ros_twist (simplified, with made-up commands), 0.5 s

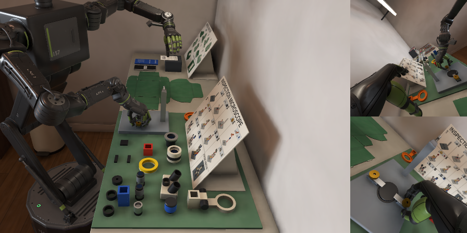R 395 88 54, -1 -1 -100, 79 61 -1, 31, tips 15 24 124, 24 70 125, 6 70 125, -10 41 65, -22 39 59. L 358 430 275, 32 -38 -87, -55 67 -50, 96, tips 15 12 123, 21 -106 124, 4 -106 125, -13 -107 122, -28 -104 102. Base. Camera 998 -788 778, -37 76 -54, 88 47 6

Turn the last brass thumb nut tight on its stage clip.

right_twist: {linear: {x: -0.001, y: -0.001, z: 0.000}, angular: {x: 0.00, y: 0.00, z: 1.41}}
right_gripper: {position: 0.031}
right_thumb: {thumb_x: 0.000, thumb_y: 0.000, thumb_z: 0.000}
right_index: {index_x: 0.000, index_y: 0.000, index_z: 0.000}
right_middle: {middle_x: 0.000, middle_y: 0.000, middle_z: 0.000}
right_ring: {ring_x: 0.000, ring_y: 0.000, ring_z: 0.000}
right_little: {little_x: 0.000, little_y: 0.000, little_z: 0.000}
left_twist: {linear: {x: 0.000, y: 0.001, z: -0.001}, angular: {x: 0.00, y: 0.00, z: 0.00}}
left_gripper: {position: 0.096}
left_thumb: {thumb_x: 0.000, thumb_y: 0.000, thumb_z: 0.000}
left_index: {index_x: 0.000, index_y: 0.000, index_z: 0.000}
left_middle: {middle_x: 0.000, middle_y: 0.000, middle_z: 0.000}
left_ring: {ring_x: 0.000, ring_y: 0.000, ring_z: 0.000}
left_little: {little_x: 0.000, little_y: 0.000, little_z: 0.000}
cmd_vel: {linear: {x: 0.000, y: 0.000}, angular: {z: 0.000}}
